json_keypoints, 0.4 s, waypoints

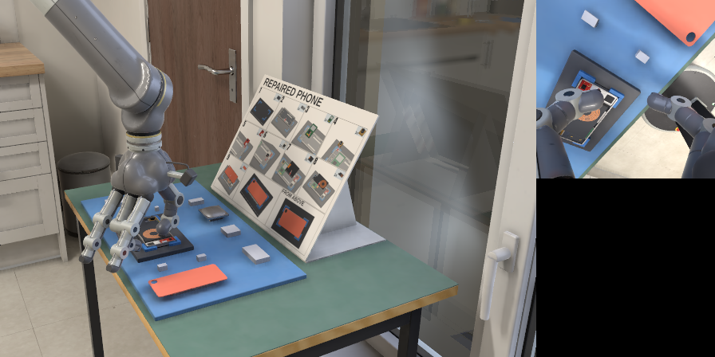R 610 -81 49, -2 -2 -100, -80 -59 3, 51, tips 0 -38 160, 30 124 157, 0 37 163, -30 124 157. Base. Camera 408 -1069 553, 38 85 -36, 91 -40 0
{"arm": {"points": [612.8, -79.4, 169.1, 639.1, -60.3, 48.2, 581.7, -102.7, 50.1], "thumb": [0.0, -38.2, 160.2], "index": [30.3, 124.4, 157.0], "middle": [0.0, 36.5, 163.3], "ring": [-30.3, 124.5, 156.8]}, "base": [0.0, 0.0, 0.000]}

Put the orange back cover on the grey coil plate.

{"arm": {"points": [635.2, -156.3, 168.1, 647.1, -124.2, 47.5, 621.3, -191.7, 48.7], "thumb": [0.0, -39.2, 161.2], "index": [30.3, 124.1, 157.6], "middle": [0.0, 36.4, 163.4], "ring": [-30.3, 124.5, 156.9]}, "base": [0.2, 0.0, 0.000]}
